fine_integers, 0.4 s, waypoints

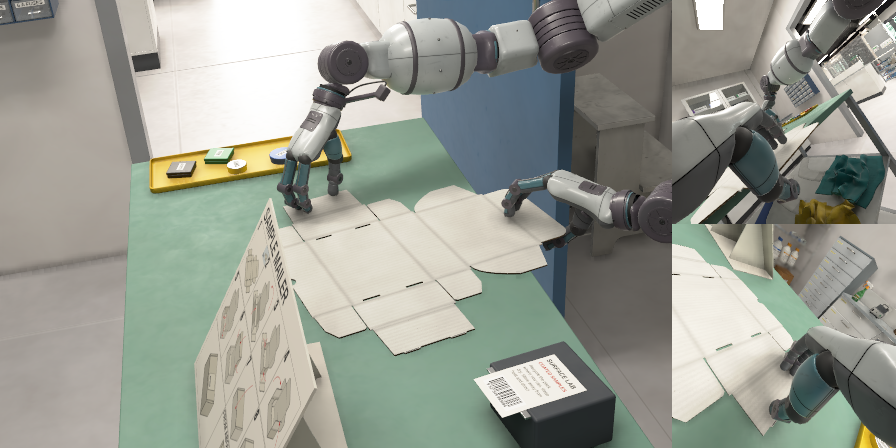R 810 -411 884, 1 0 -100, 86 50 1, 56, tips 22 19 153, 30 96 154, 6 97 154. L 474 -188 858, 44 -50 -75, -50 56 -66, 68, tips 22 -14 153, 30 -102 155, 6 -103 154. Base. Camera 1103 1048 1675, -19 -85 -50, -96 27 -9
80981,-41111,88354,15623,27187,139,5630,2163,1948,15347,2980,9583,15439,590,9652,15445,47393,-18774,85795,-9676,25518,-9626,6813,2160,-1392,15307,2975,-10236,15467,599,-10254,15438,0,0,0

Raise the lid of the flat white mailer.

80901,-41133,86948,15525,27121,431,5675,2062,1888,15340,2975,9566,15422,589,9661,15449,48460,-19010,91334,-9820,25945,-8857,6796,2167,-1309,15323,2975,-10173,15493,598,-10202,15449,-6,-8,2
